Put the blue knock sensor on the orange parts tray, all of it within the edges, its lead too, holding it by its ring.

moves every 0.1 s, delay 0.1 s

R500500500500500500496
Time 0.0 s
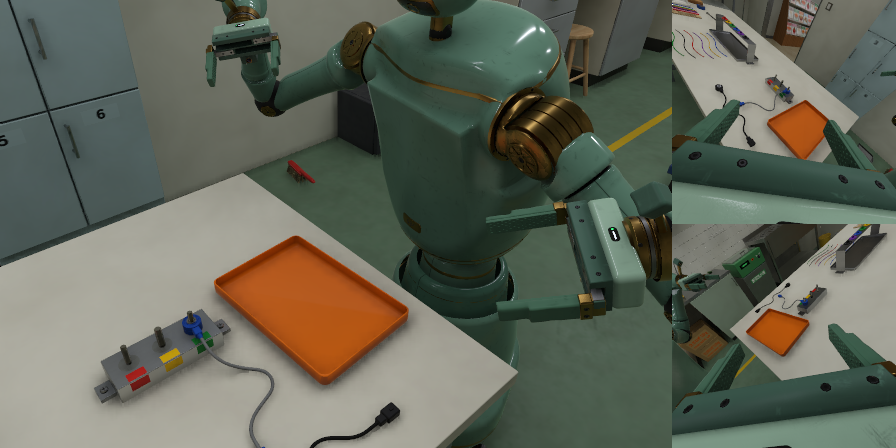C536 R455585484507537407401516499110e458629567 L540591357406530516512485598110e626629381

R499502494501499500500
R498507484502499501491
R496512471503498502500 L501499500
R494517460505497503493
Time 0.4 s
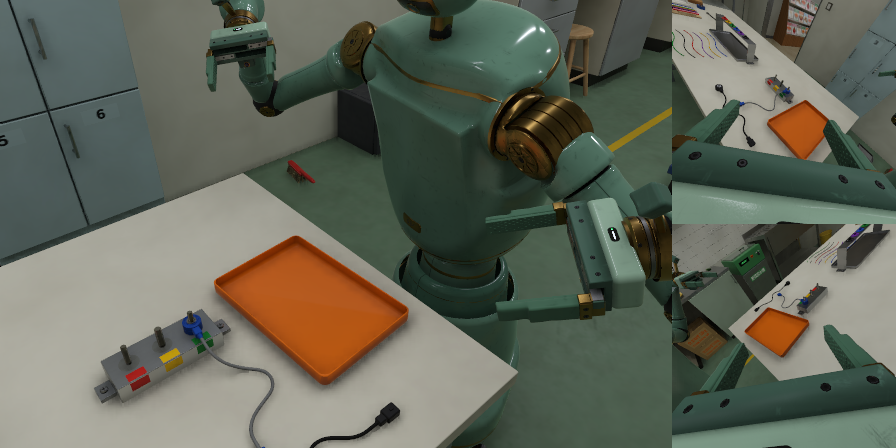C536 R454588478508540409401515498099e456628564 L540591357406530516512485598110e626629381

R492520453506496504500
R492521450506496504492e484495465 L500500500
R492521449506497504500e486496461
R491522449506497504493e488495460
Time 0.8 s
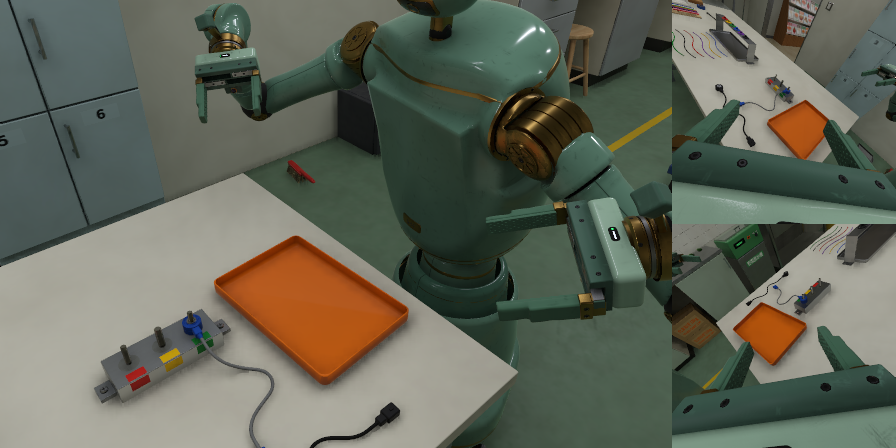C536 R451597457511549413401511493084e450626551 L540591357406531516512485598110e626629381

R491522449507497504500e490494460
R491522448507497503492
R491521448506497504500
R491522449506496504492
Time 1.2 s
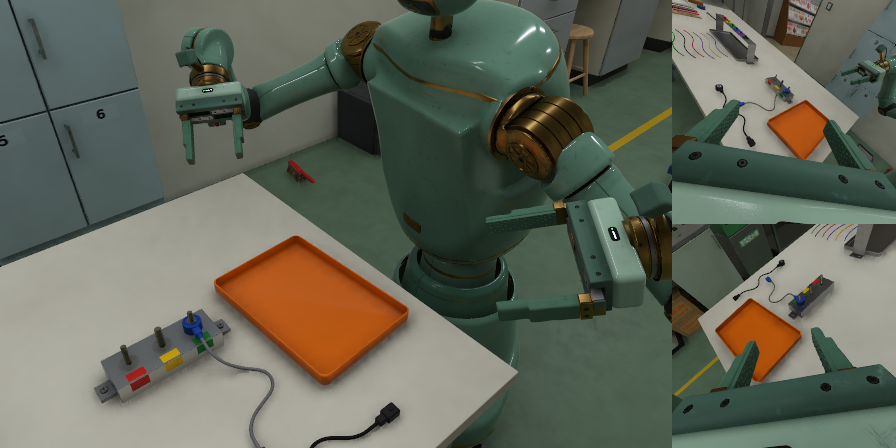C536 R447606436513558419401507489069e446623534 L540591357406530516512485598110e626629381

R491522449507496504500
R491522448507496504492
R493523449507496505500
R494526451507496505500
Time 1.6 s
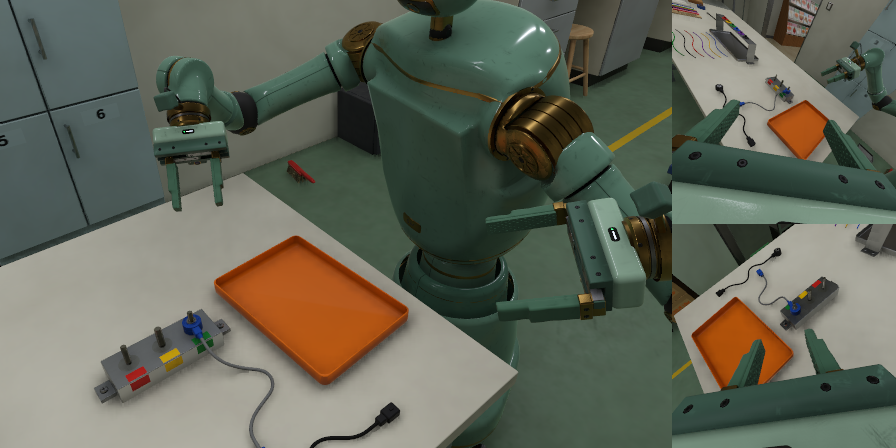C536 R443615417515565426401504484053e446619520 L540591357406531516512485598110e626629381

R496528453506497504500
R499530455504498503500e516498458
R502528463503499502500
R503523474502500502500
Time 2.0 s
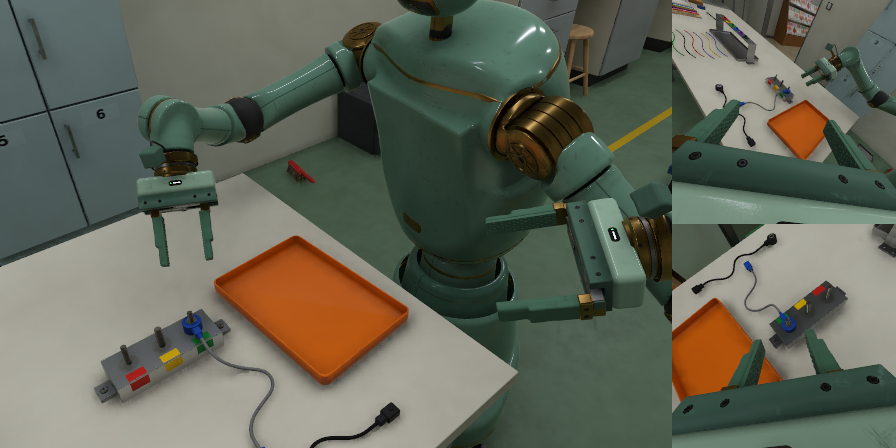C536 R442629396516572433402501479053e452615498 L540592357406531516512485598110e626629381

R502513485
R502505494500500501500
hold
hold
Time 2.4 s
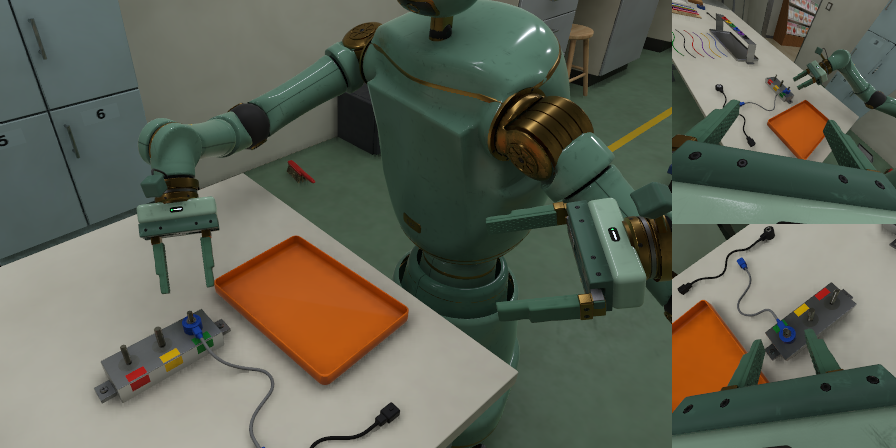C536 R443632392515573434402500479053e454615495 L540591357406530516512485598110e626629381

hold
R500501500500500500497
R500506497
R500511493499500500500
R501515490
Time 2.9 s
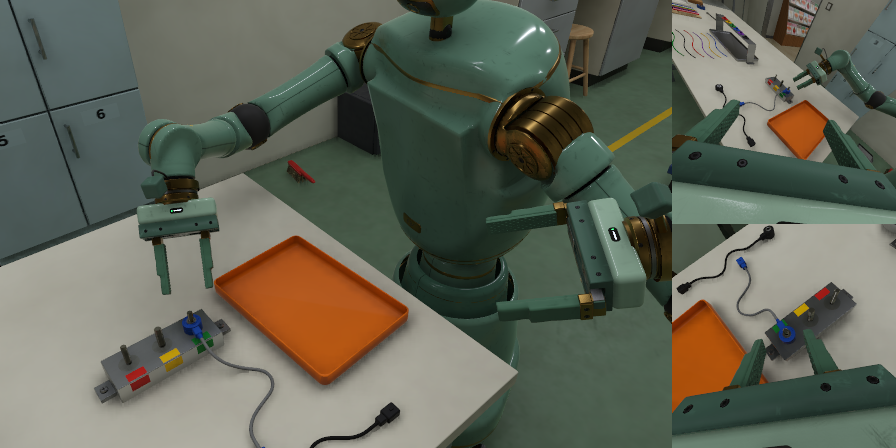C536 R443633392515573434402500479050e454615495 L540591357406530516512485598110e626629381

R502517489
R502517491
R502515492
R501511494
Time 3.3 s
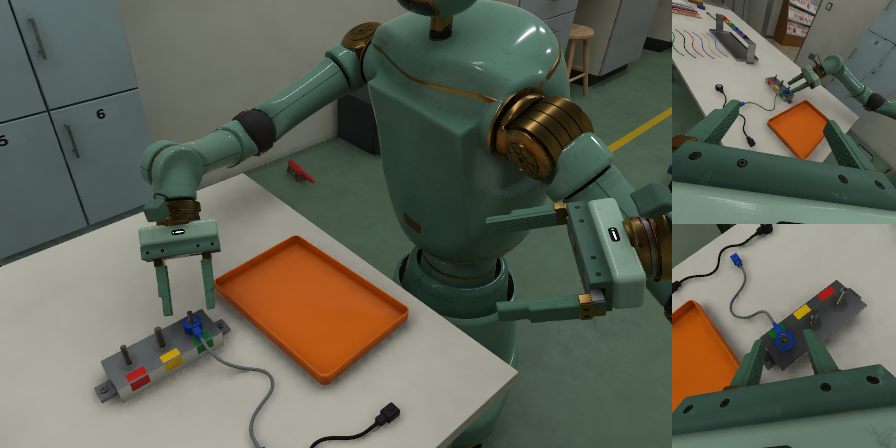C536 R443640388515573433402500478050e457617491 L540591357406530516512485598110e626629381

R502508495
R501505498
hold
hold
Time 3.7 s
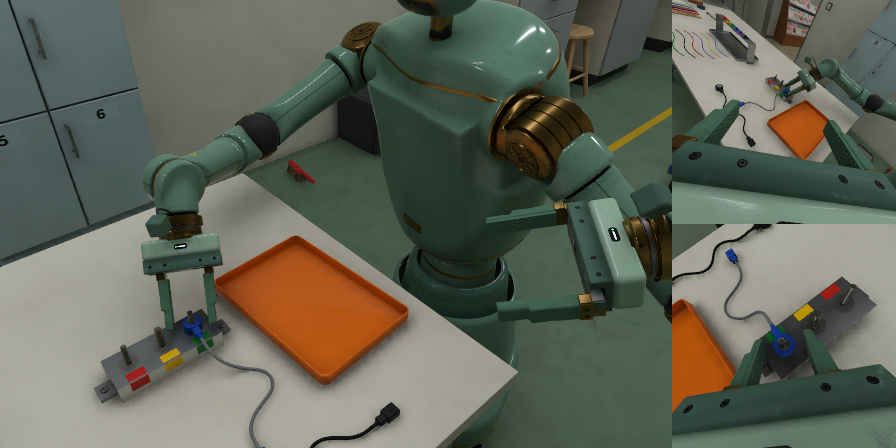C536 R444644386515573433402500478050e459618490 L540591357406530516512485598110e626629381

R500499500500501500487
hold
R501499500500500500500
hold
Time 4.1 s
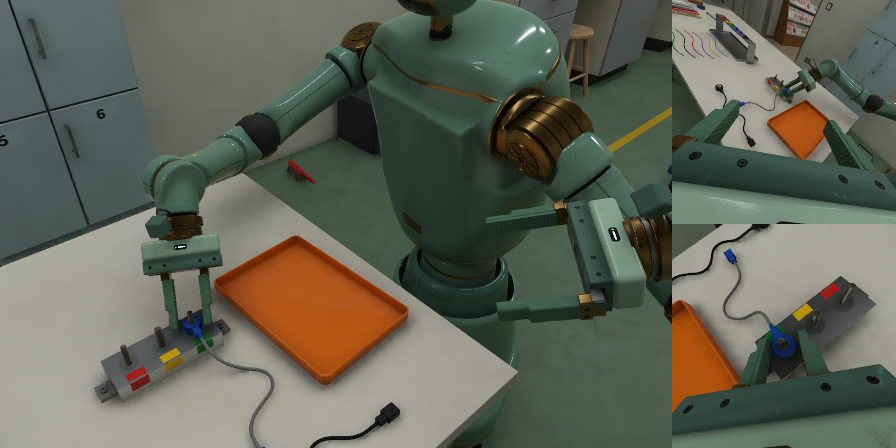C536 R444644386514573433402500479037e459618490 L540591357406530516512485598110e626629381

R500499501
R500500501500500500463
hold
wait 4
R500494500
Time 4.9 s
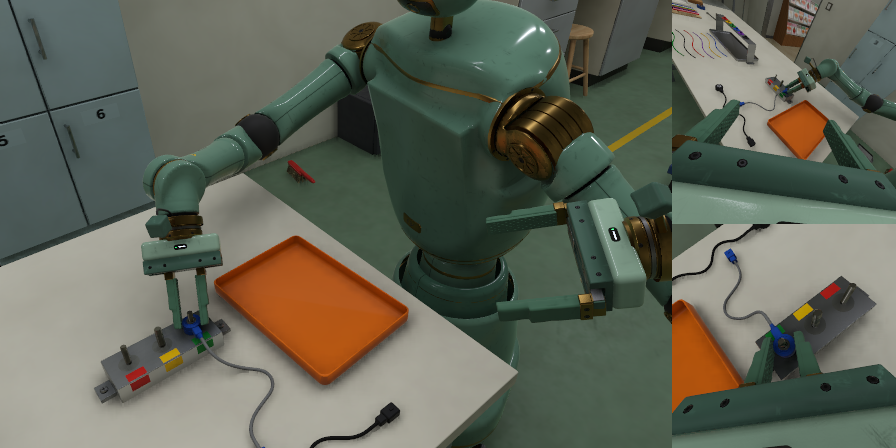C536 R444644386514573433402500479027e459618490 L540591357406530516512485598110e626629381

R500489500
R500483500
R500480501
R500477501
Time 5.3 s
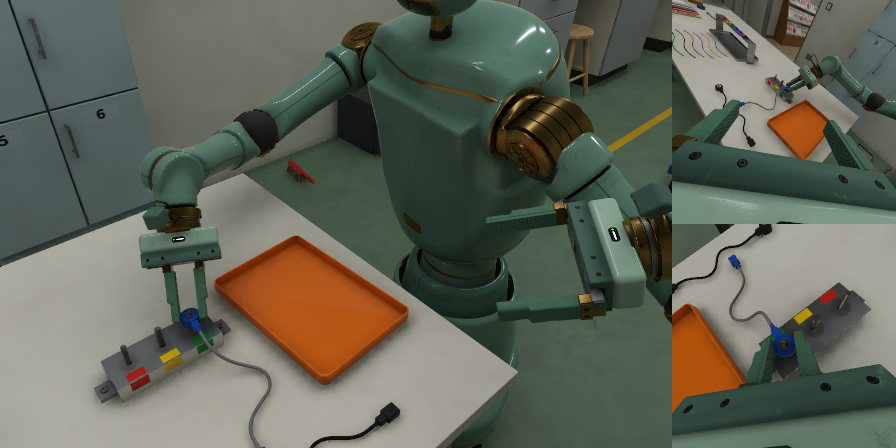C536 R444640386515573433402500479027e458616489 L540591357406530516512485598110e626629381

R500474500
R501469499499500500500
R502465498499500499500e499484494
R503458498498500499500
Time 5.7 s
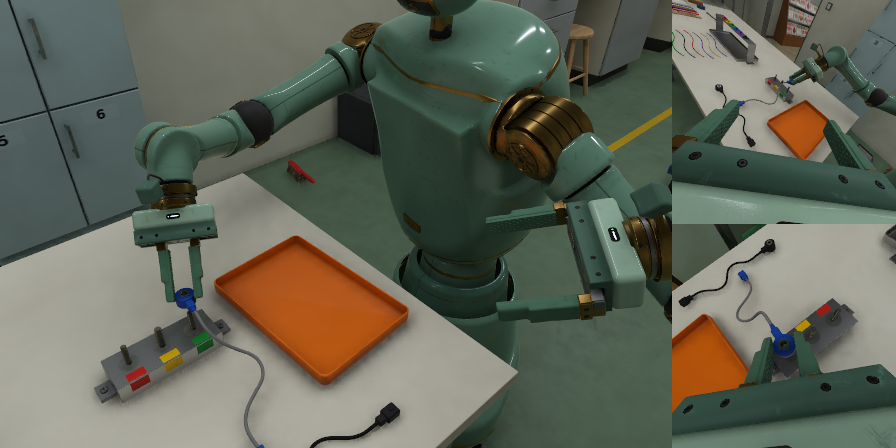C536 R444629385514572433402500479027e456611489 L540591357406530516512485598110e626629381

R503452497498500498500
R504447496497499498500
R504447496497499498500
R503450497497500499500
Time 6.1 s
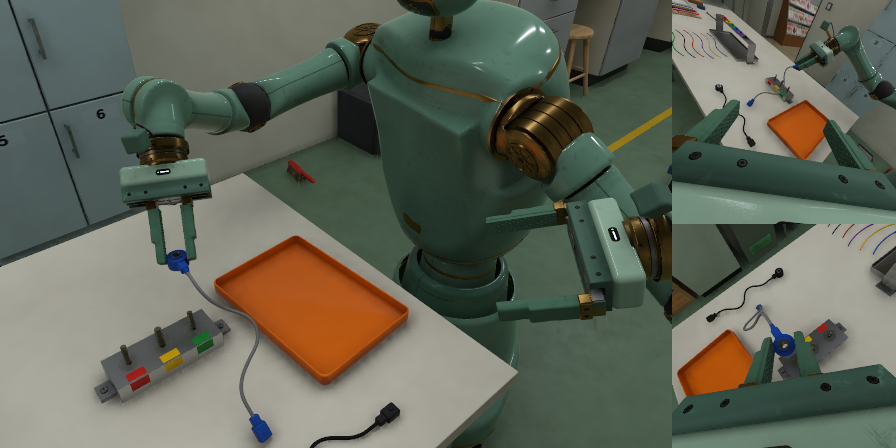C536 R445606384517569430402502478027e456597485 L540591357406530516512485598110e626629381

R504454497497500499500
R506459499497500498500
R509465502498499498500
R512474506499495499500
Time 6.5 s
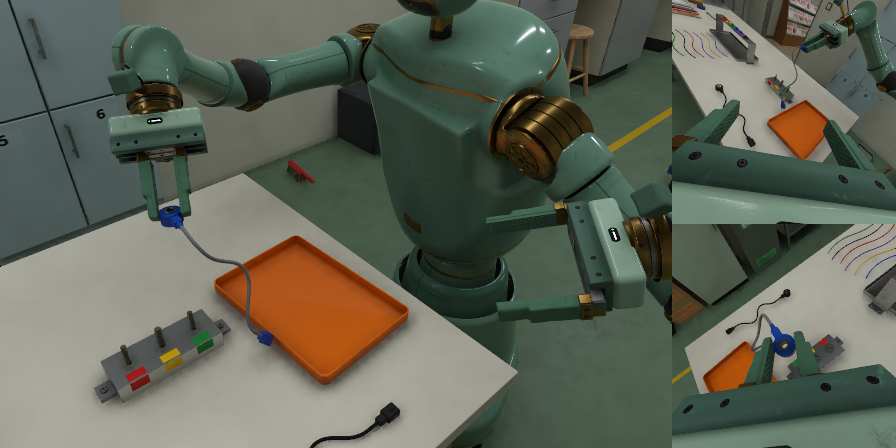C536 R448589383519567428403504478027e457587483 L540591357406530516512485598110e626629381

R515483508499490500500
R518492512499487500500e498500500
R522498516500485500500
R526501519500483500500
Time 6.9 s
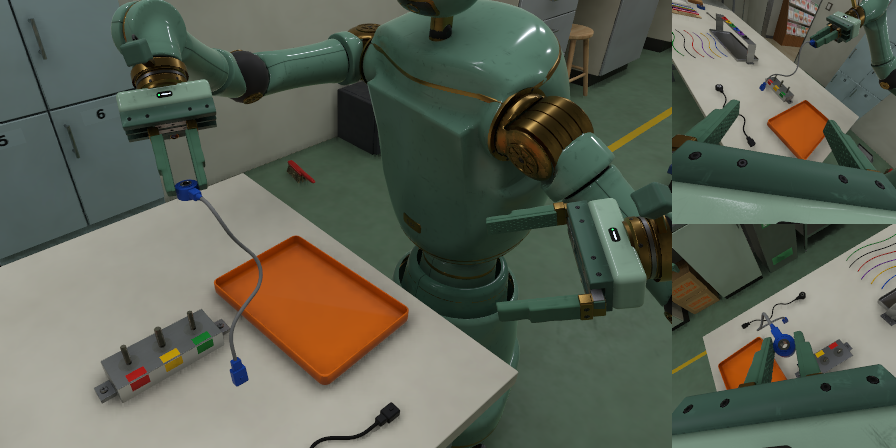C536 R455585387531566431408503462027e456586484 L540591357406530516512485598110e626629381

R530503522500481500500
R531504523501481499500
R530504523501481499500
R527503520501483500500
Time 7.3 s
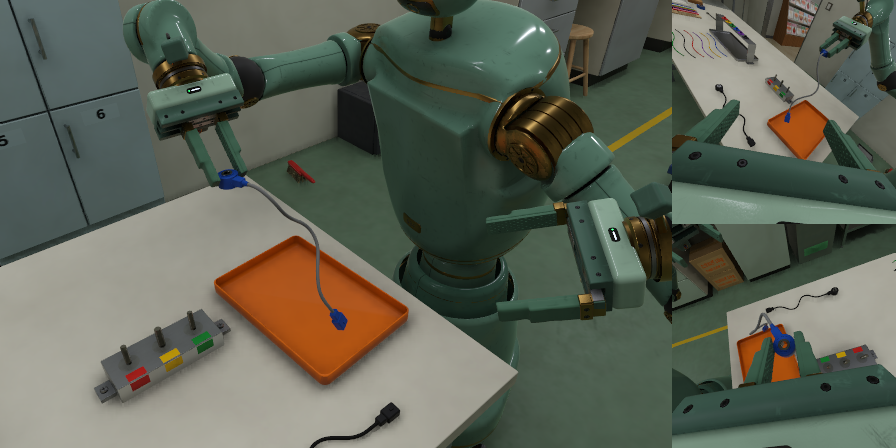C536 R466586395545566440419503442027e454589487 L540591357406530516512485598110e626629381

R523503518500485500500
R518502514500489499500
R513501510500492499500
R507500505
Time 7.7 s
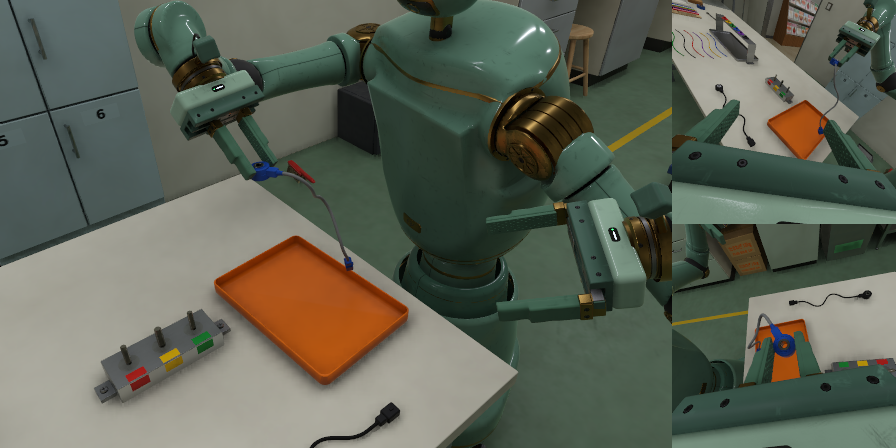C536 R475587402557566450432504427027e453591489 L540591357406530516512485598110e626629381

R503500502500498500500
hold
hold
hold
